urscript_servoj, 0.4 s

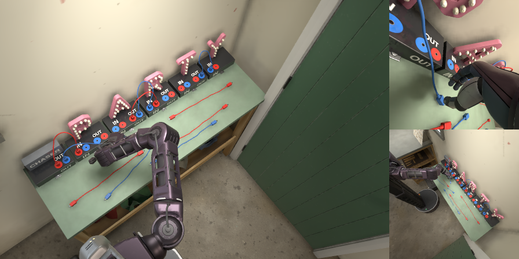R joints 90 38 -127 100 42 -81 105, 515 -259 913, -11 -33 -94, 86 -50 7, 21, tips 13 23 104, 20 56 105, 5 57 105, -8 33 56, -18 33 50. Torso joints 741. Base. Camera -17 -51 2285, 26 -34 -90, -62 -78 11
servoj([1.5735, 0.6708, -2.2174, 1.7466, 0.7417, -1.4085, 1.8250])
rq_move(188)
set_thumb([0.013, 0.023, 0.104])
set_index([0.020, 0.056, 0.105])
set_middle([0.005, 0.057, 0.105])
set_ring([-0.008, 0.033, 0.056])
set_little([-0.018, 0.033, 0.050])
set_torso([0.741])
set_base([0.000, 0.000, 0.0000])

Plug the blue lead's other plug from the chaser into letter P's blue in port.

servoj([1.5257, 0.8376, -2.2022, 1.8118, 0.5716, -1.2059, 1.9056])
rq_move(187)
set_middle([0.005, 0.056, 0.105])
set_little([-0.018, 0.033, 0.051])
